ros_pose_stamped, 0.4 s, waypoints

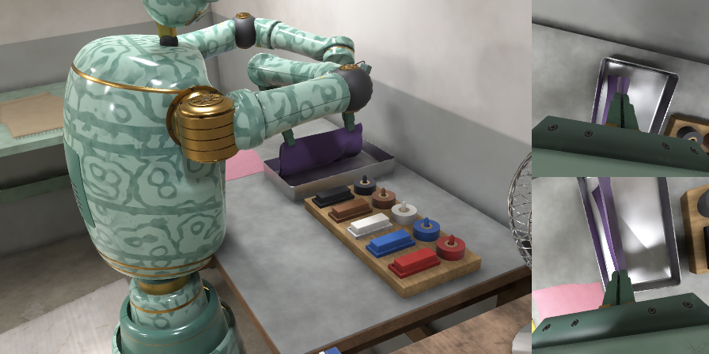R 401 97 114, 26 5 -96, 0 -100 -6, 2. L 583 97 112, 17 5 -98, -1 -100 -6, 2. Base. Camera -167 -1111 689, 34 83 -45, 91 -41 -8
right_pose: {position: {x: 0.4007, y: 0.0974, z: 0.1135}, orientation: {x: -0.991, y: 0.005, z: -0.133, w: 0.028}}
right_gripper: {position: 0.0022}
left_pose: {position: {x: 0.5826, y: 0.0967, z: 0.1117}, orientation: {x: -0.996, y: 0.006, z: -0.086, w: 0.027}}
left_gripper: {position: 0.0022}
base: {forward: 0.0000, left: 0.0000, turn_left: 0.000}

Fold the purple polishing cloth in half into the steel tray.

right_pose: {position: {x: 0.4003, y: 0.0711, z: 0.0924}, orientation: {x: -0.989, y: 0.011, z: -0.131, w: 0.062}}
right_gripper: {position: 0.0014}
left_pose: {position: {x: 0.5828, y: 0.0706, z: 0.0911}, orientation: {x: -0.994, y: 0.010, z: -0.088, w: 0.063}}
left_gripper: {position: 0.0020}
base: {forward: 0.0000, left: -0.0002, turn_left: 0.000}
